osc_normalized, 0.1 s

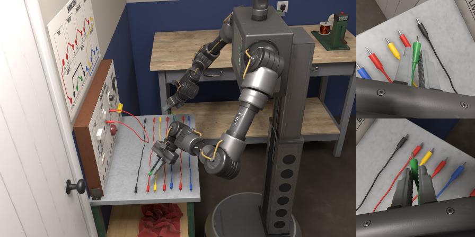R 461 -231 109, 59 -37 -71, -64 -75 -14, 11. L 510 245 86, 58 29 -77, 68 -69 25, 11. Base. Camera 358 1449 1128, 2 -84 -54, -100 0 -5

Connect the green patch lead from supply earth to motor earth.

[0.013, 0.126, 0.033, 0.067, -0.005, 0.069, 1.00, -0.079, -0.008, 0.031, -0.047, -0.016, -0.069, 1.00, 0.000, 0.000, 0.000]
